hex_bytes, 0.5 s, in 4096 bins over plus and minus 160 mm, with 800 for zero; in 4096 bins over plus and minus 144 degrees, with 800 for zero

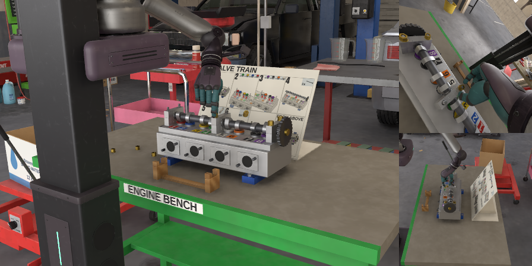R 35 324 1386, 0 100 0, -16 0 -99, 13, tips 15 27 124, 15 66 125, 6 43 71, -10 41 65, -22 40 58. Base. Camera 499, -1 27 96, 100 3 0

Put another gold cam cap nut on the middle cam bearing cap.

80A803760800800800C497FC7B97FF8028578018018088268007F38037FC7FE813800800800
